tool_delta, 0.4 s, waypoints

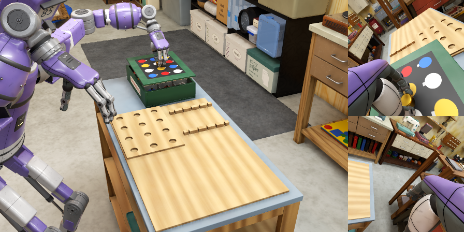R -201 417 700, 0 100 0, 96 0 -29, 96, tips 15 -12 123, 21 106 124, 4 106 125, -13 107 122. L -83 686 1553, 1 100 0, -52 0 85, 17, tips 14 -28 124, 23 -61 125, 5 -60 125, -10 -42 56. Base. Camera 825, -1 53 85, 100 2 0

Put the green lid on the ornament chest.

R500500500 L496514509499500500485t502480494i498510496m500509496r500500500 B500500500
